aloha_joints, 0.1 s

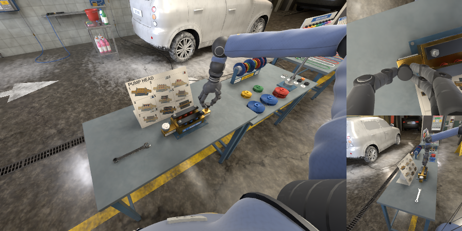R joints 107 57 -116 107 -76 5 51, 718 -422 107, 0 -1 -100, 5 100 -1, 27, tips 0 -26 176, 15 23 178, -15 24 178. Torso joints 719. Base. Head -15 46. Camera 134 -29 696, 67 -17 -72, -26 -97 0
[1.873, 0.990, -2.033, 1.862, -1.328, 0.084, 0.894, 0.18, 0.000, -0.026, 0.176, 0.015, 0.023, 0.178, -0.015, 0.024, 0.178, 0.719, 0.000, 0.000, 0.000, -0.261, 0.805]

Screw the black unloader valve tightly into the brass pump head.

[1.857, 0.990, -2.009, 1.857, -1.344, 0.084, 1.328, 0.08, 0.000, -0.011, 0.171, 0.015, 0.012, 0.174, -0.015, 0.012, 0.174, 0.719, 0.000, 0.000, 0.000, -0.261, 0.805]
